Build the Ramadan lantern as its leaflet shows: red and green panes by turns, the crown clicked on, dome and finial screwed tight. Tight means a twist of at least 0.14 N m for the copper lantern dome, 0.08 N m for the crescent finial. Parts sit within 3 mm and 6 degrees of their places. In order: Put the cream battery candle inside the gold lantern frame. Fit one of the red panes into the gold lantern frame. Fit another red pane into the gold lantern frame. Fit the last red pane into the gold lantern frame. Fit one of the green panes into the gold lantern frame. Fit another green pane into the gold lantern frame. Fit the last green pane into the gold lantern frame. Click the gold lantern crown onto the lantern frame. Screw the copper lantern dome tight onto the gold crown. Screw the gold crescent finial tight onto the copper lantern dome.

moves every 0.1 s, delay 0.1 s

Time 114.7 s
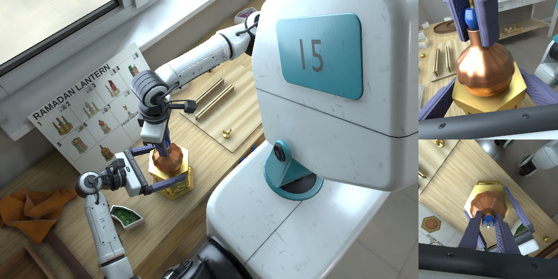C559 R469689355500600500479500402028e530622398 L474712357577542548553500415119e453701259

R500503501500555500500
R500503501500555500500
R500503501500556500500e502492499
R500503501500556500500
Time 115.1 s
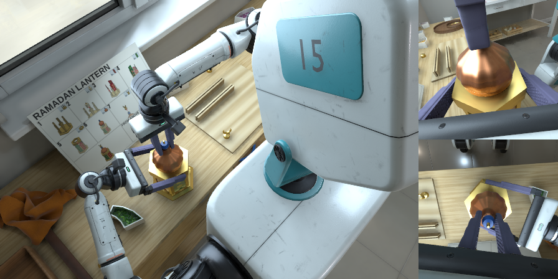C559 R469689355500600500414500449028e531620397 L474712357577542548553500415119e453701259

R500503501500556500500
R500503501500556501500
R500503501500556501500e502490498
R499503501500555500500
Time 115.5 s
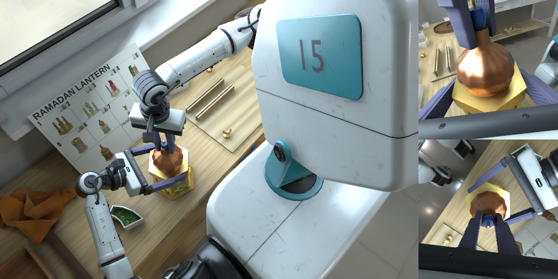C559 R469689355500600500405500530028e532616397 L474712357577542548553500415119e453701259

R499503501500555500500
R500503501500556500500e502488496
R499503501500556500500
R499503501500556500500
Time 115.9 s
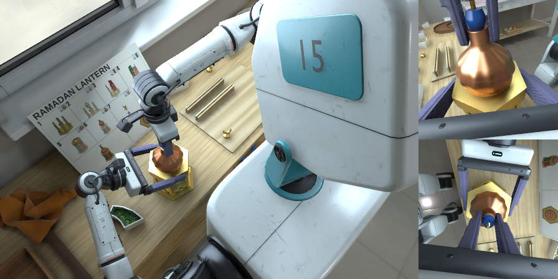C559 R470689355500600500458500591028e532611395 L474712357577542548553500415119e453701259

R499503501500556500500
R499503501500556500500
R499503501500556500500
R499503501500556500500e500485490
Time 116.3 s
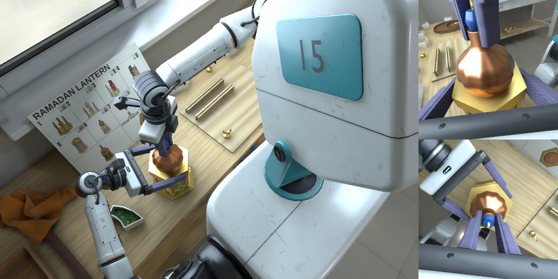C559 R470690355500600500548500588028e533605392 L474712357577542548553500415119e453702259

R499503501500556500500
R499503501500556500500
R499503501500556500500
R499503501500556500500
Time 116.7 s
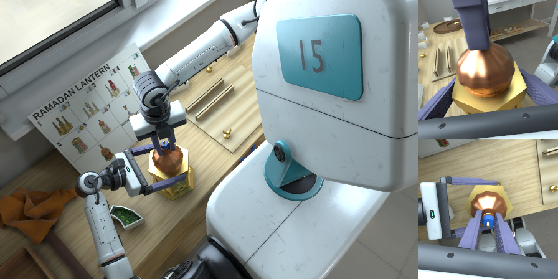C559 R469690354500600500594500533028e533600389 L474712357577542548553500415119e453701259

R499503501500552499515
R499503501500532499514
R500503501500512500500
hold
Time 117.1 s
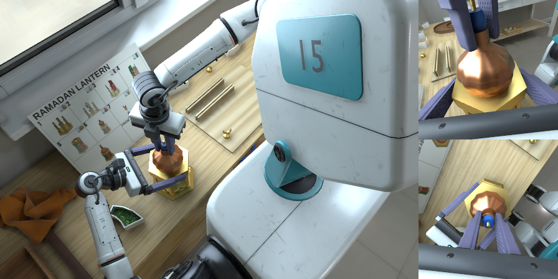C559 R469690355500600500594500465037e533596385 L474712357577542548553500415119e453702259

hold
hold
hold
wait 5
R499501499
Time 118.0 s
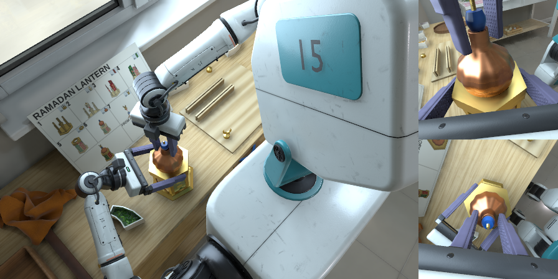C559 R469690355500600500593500463042e533596385 L474712357577542548553500415119e453702259

hold
hold
R500500501
R500500501500496500500
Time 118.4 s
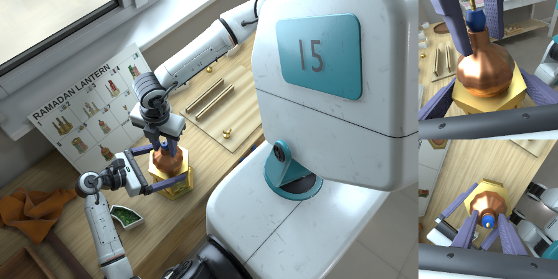C559 R469691354500600500593500463042e533596384 L474712357577542548553500415119e453702259

R500500501500477500500
R500500500500456500500
R499501500500447500500
R499501501501445500500
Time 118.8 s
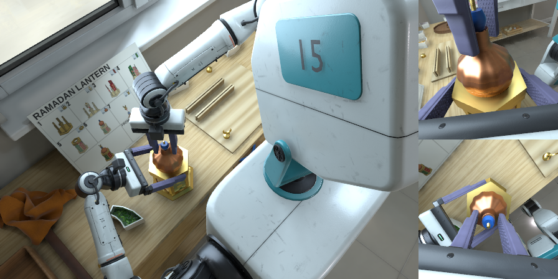C559 R469690354500600500600500507042e533598387 L474712357577542548553500415119e453702259

R500500501500445500500
R500500500500445500500
R499500501500445500500e499510506
R499500501500445500500
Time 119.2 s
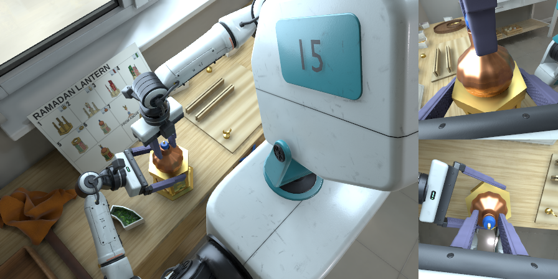C559 R469690354500600500562500579042e532605391 L474712357577542548553500415119e453702259

R500501500500445500500
R500501500500445500500
R499500500500445500500
R499500501500445500500
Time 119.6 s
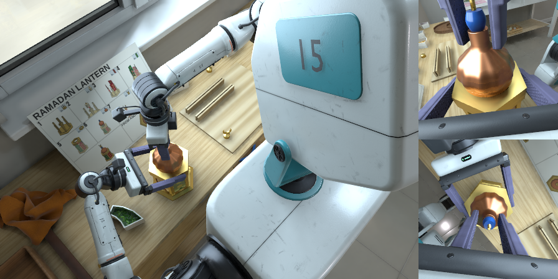C559 R469690354500600500483500599042e532610394 L474712357577542548553500415119e453701259

R500501501500445500500
R500501500500445500500
R499500500500445500500e499507502
R500500501500445500500
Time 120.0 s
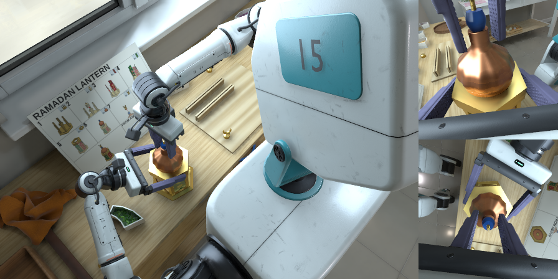C559 R469690354500600500416500554042e531615396 L474712357577542548553500415119e453701259

R499500501500445500500
R500501500500445499500
R500500500500445499500
R500500500500445500500
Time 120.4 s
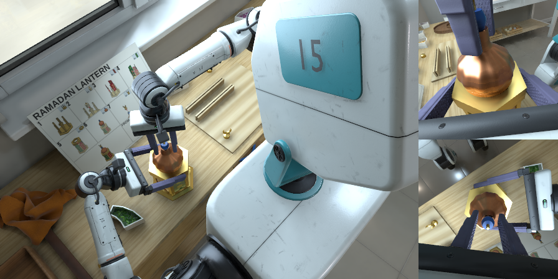C559 R469690355500600500404500473042e531618397 L474712357577542548553500415119e453701259

R499500501500445500500e500504501
R499501501500449500500
R500501500500468500500
hold
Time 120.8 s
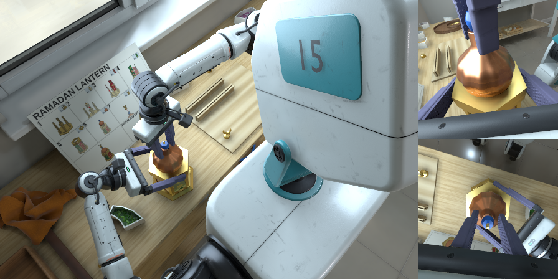C559 R469690355500600500449500414042e531621398 L474712357577542548553500415119e453702259

R500500500500498500500
R499500501500500500460
R499500501500500500460
R499500501500500500460
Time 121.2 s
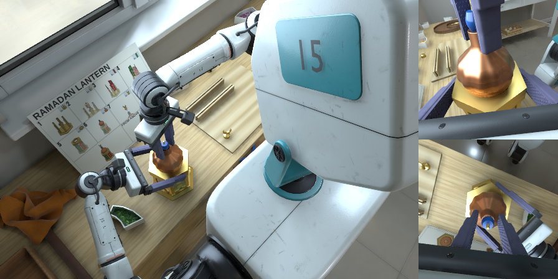C559 R469690355500600500453500412042e531622398 L474712357577542548553500415119e453702259

R500500500
R500500500500501500490
R500500500500500500490
R500500500500500500490
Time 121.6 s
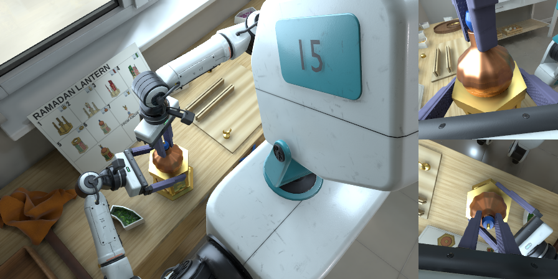C559 R469690355500600500453500412028e531622398 L474712357577542548553500415119e453702259

hold
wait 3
R500500500500522500500
R500500500500544500500
R499500500500551500500
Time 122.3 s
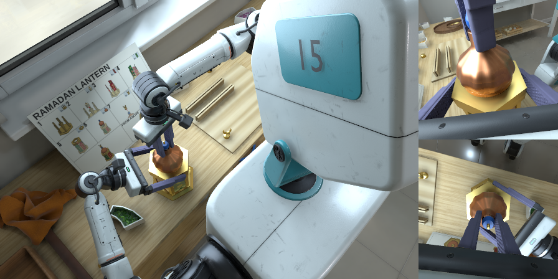C559 R469690355500600500434500425028e531621398 L474713357577542548553500415119e453702259

R499500500500551500500
R499500499500552500500e500491497
R499500499500552500500
R499500499499552500500
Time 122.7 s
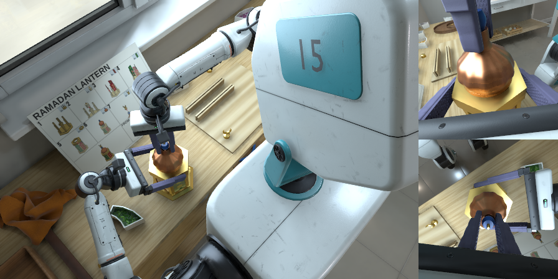C559 R469690355500600501400500494028e531618397 L474713357577542548553500415119e453702259

R499500499499552500500
R499500499499552500500e500490496
R499500499500552500500
R499500500500552500500
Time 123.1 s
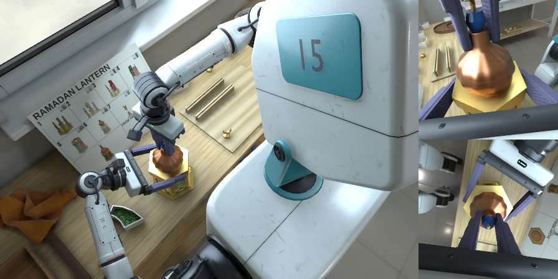C559 R469690355500600500425500566028e531615396 L474713357577542548553500415119e453701259

R499500500500552500500
R499500500500552501500
R499500500500552501500
R499500500500552500500e501487494
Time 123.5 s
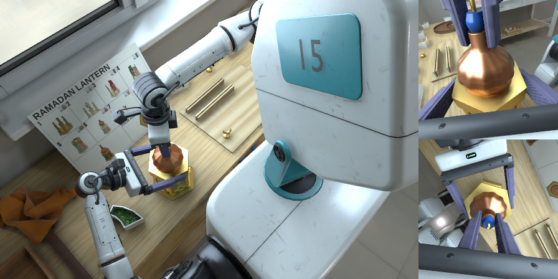C559 R469691355500600500504500600028e532610394 L474713357577542548553500415119e453702259

R499501500500552500500
R499501500500552500500
R499501500500552500500
R499501500500552500500
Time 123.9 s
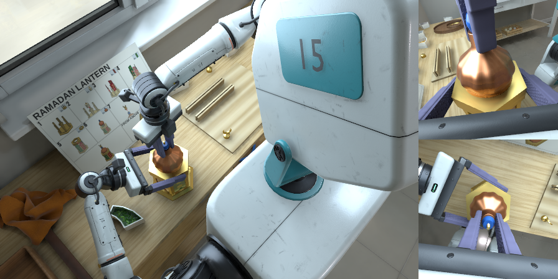C559 R469691355500600500567500574028e532606392 L474713357577542548553500415119e453701259

R499501500500552500500
R499501500500552500500e501485489
R499501500500551500500
R499501500501551500500
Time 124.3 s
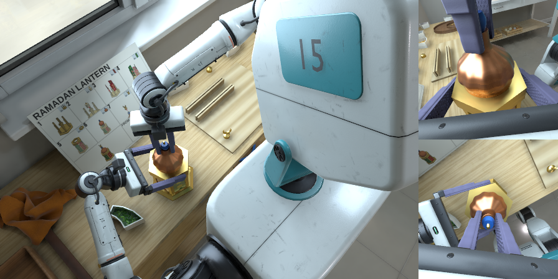C559 R469691355500600500600500505028e532600388 L474713357577542548553500415119e453701259

R499501501500549500500
R499500501500531500500
R500501501500512500490
R499501500500503500490
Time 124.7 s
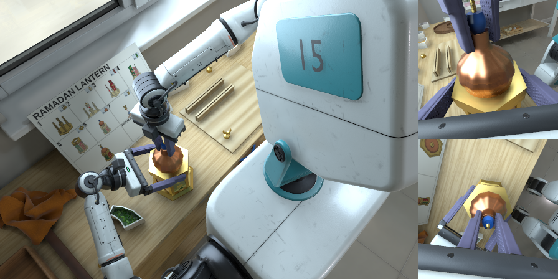C559 R469691355500600500587500451029e532595384 L474713357577542548553500415119e453701259

R499501501500500500490
R499501501500500500500
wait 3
R500501500500515500500
R500501500500527500500
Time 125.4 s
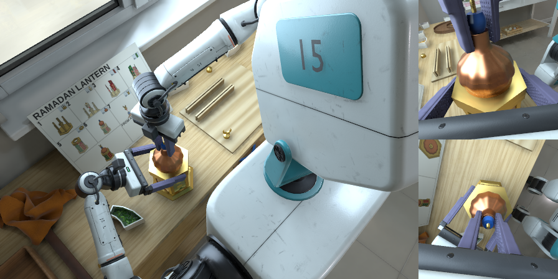C559 R469691355500600500586500449028e532595384 L474713357577542548553500415119e453701259

R499501500500520500500
hold
R500501501
hold
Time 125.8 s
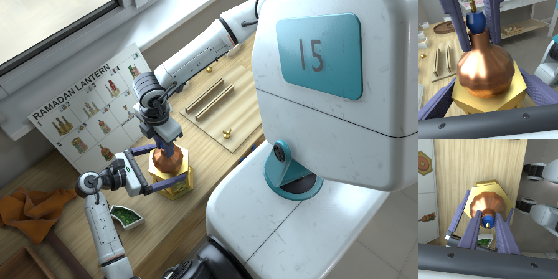C559 R469691355500600500572500431028e532593382 L474713357577542548553500415119e453701259

R500501501500502500500
R500501501500509500500
R500501501500516500500
R500501500500512500500
R499501500500505499500
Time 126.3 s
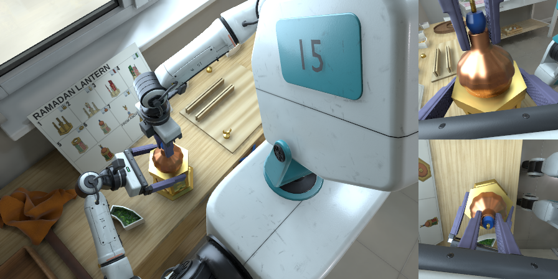C559 R469691355500600500562500421029e533592381 L474713357577542548553500415119e453701259

hold
hold
R499501500500501500514
hold
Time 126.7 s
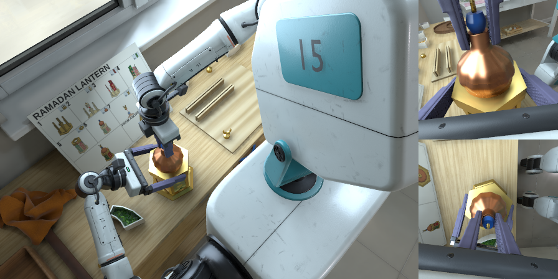C559 R469691355500600500560500420028e532592380 L474713357577542548553500415119e453701259

hold
hold
R500500500499496500500
R500500500499477500500
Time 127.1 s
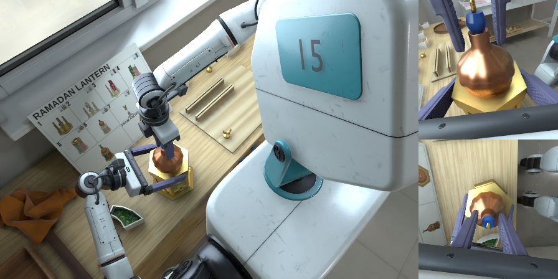C559 R469691355500600500560500420042e532592380 L474713357577542548553500415119e453701259

R500501501500456500500
R500501501500447500500
R500500500500445500500
R499500500500445500500
